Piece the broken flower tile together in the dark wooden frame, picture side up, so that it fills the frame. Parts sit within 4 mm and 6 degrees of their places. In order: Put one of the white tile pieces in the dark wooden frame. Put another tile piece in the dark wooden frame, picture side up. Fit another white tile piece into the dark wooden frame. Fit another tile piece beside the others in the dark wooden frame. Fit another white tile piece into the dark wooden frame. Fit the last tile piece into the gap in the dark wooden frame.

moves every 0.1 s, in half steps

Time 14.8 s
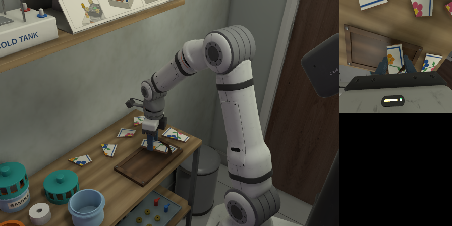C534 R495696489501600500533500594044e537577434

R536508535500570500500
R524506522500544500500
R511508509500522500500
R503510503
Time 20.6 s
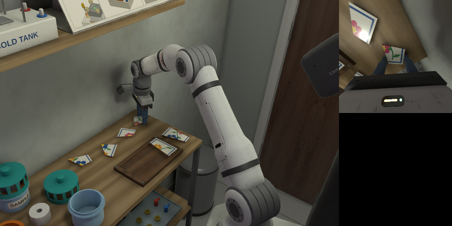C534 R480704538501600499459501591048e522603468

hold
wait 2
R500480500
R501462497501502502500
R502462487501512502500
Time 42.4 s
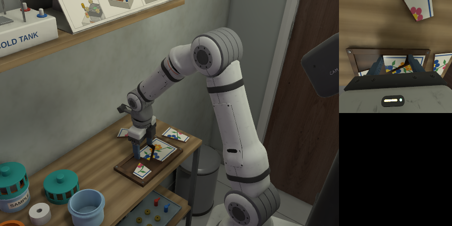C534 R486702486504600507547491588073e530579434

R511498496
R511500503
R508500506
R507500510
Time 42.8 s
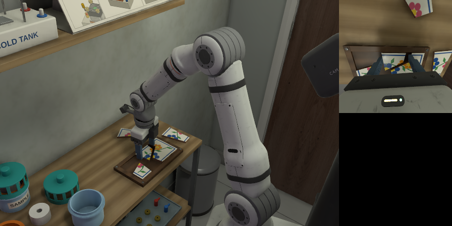C534 R488702486504600507547492588073e531578434

R506500511
R508500512
R507500510
R507498510500498500500
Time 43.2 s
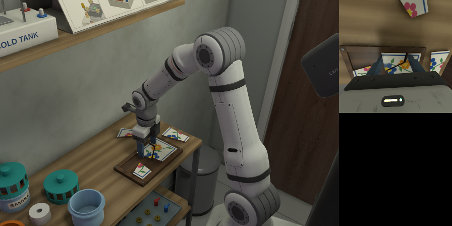C534 R489701488504600507547492588073e531578435

R506500511
R504500507
R503500503
hold
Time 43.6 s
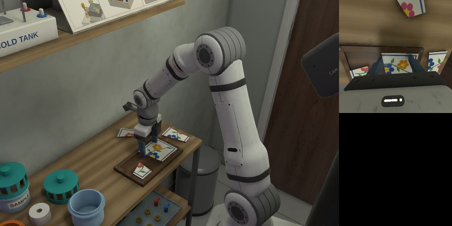C534 R490702490504600507547492588073e532579435

R501500502
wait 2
R500498500
R499490498493500504500
R497480499486502509503
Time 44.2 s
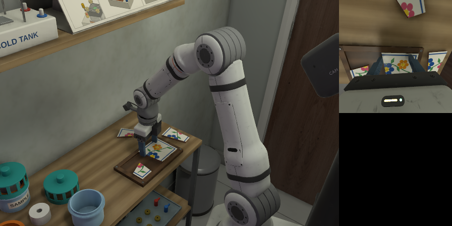C534 R490701490504600507547492588073e532578435

R493480504488510508500
R485488513495522504500
R471492528498544501500
R459490542500564500500
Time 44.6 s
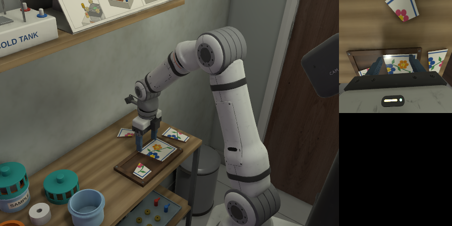C534 R487698492500600500560500580076e532579437

R451490551500578500500
R448492554500582500500
R448494556498582501500
R450496555500582500500
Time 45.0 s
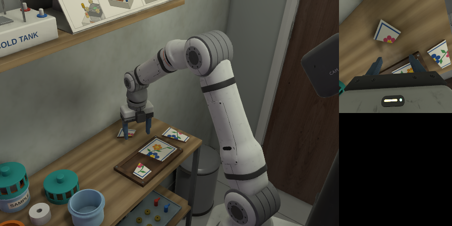C534 R477696503500600500593500537076e526585444

R451500551500580500500
R452502548500576500500
R464504539501558502500
R479504526501538502500
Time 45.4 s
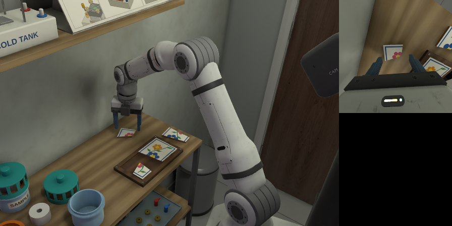C534 R468697513501600500599499487076e519592451

R491508511501518502500
R497512503500506500500
hold
hold
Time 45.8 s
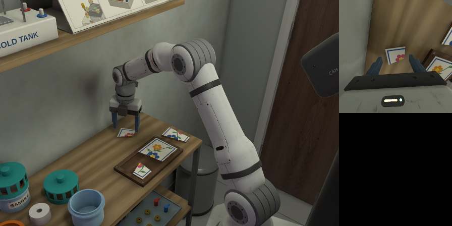C534 R466698514500600500598499479076e518593453

hold
hold
R500512500
R503524501
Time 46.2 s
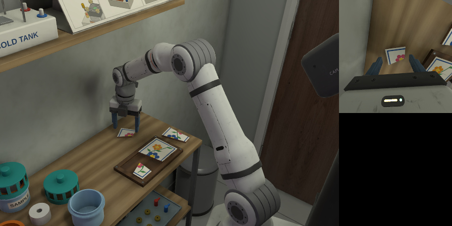C534 R466700514500600500598500479076e518593453

R503530501
R503524501
R500514500
hold
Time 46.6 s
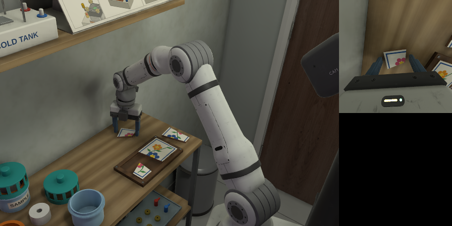C534 R467704514500600500598500479076e517595455

R500502500
R500500500502500499471
hold
hold
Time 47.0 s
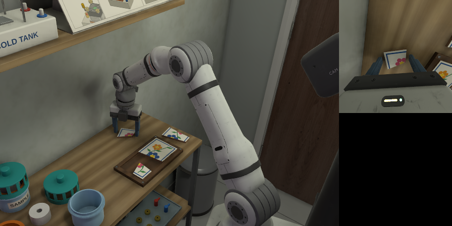C534 R467704514501600501598500479071e517595454

hold
hold
hold
hold
hold
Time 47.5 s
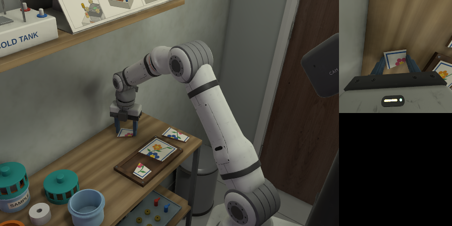C534 R467704514501600501598500479058e517595454

R499480498
R501464496
R503464484500490500500
R508478464498476501500
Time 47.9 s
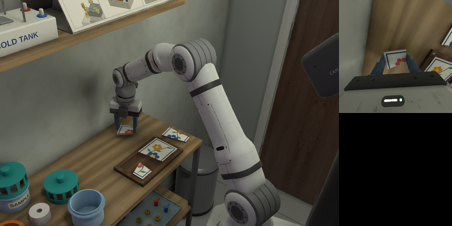C534 R467699512501600501599500484058e518593452

R515486426498452501500
R521484393500430500500
R527486372502414499500
R528490368499410498500
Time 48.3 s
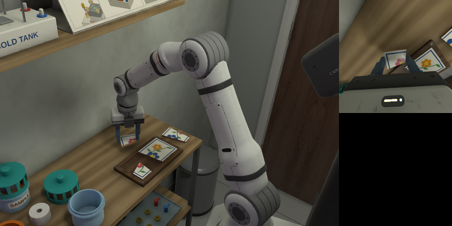C534 R471696491500600501595500532058e523584440

R526500368497412499500
R524504377497418499500
R519508406500436500500
R512508439500458500500
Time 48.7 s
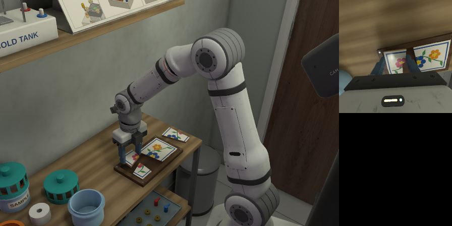C534 R475697469500600501567499575058e529577427

R506512473498480501500
R501512491
R500508500
hold
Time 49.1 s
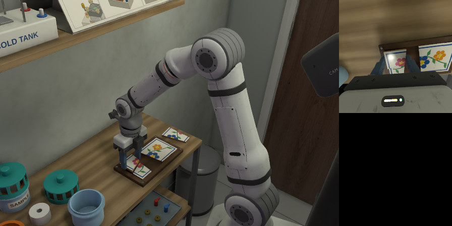C534 R476699467500600500563500578058e529577426

R500500500
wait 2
R503500501
R503502501501500497500
R503504501
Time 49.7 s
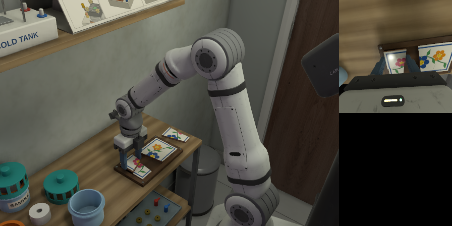C534 R476699467501600500563499578058e529577426

R500508500
R500510500
R500510500
R500508500
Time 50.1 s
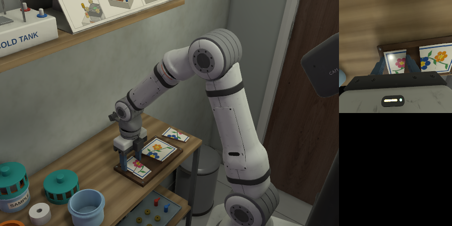C534 R476701467501600500563499578058e528577427

R500506500
R500504500
R500502500
hold
hold
